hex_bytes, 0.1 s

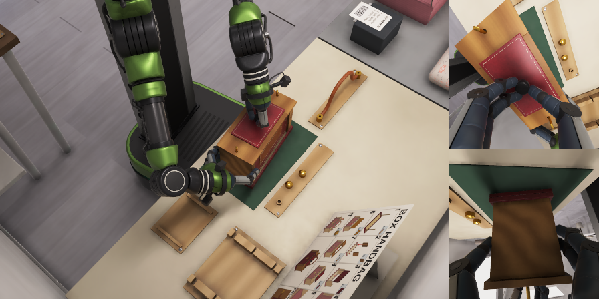R -16 1167 638, 43 59 69, -85 0 53, 95, tips 0 -56 145, 12 56 146, -12 56 147. L 40 1085 724, 0 100 0, 30 0 -95, 11, tips 0 14 144, 12 -18 147, -12 -9 144. Base. Camera 2039, -4 86 50, 100 4 0

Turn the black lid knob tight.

8008008008008008005D2800800800800800800800800800800800800800800800FFF8008008008008107FC800800800800800800
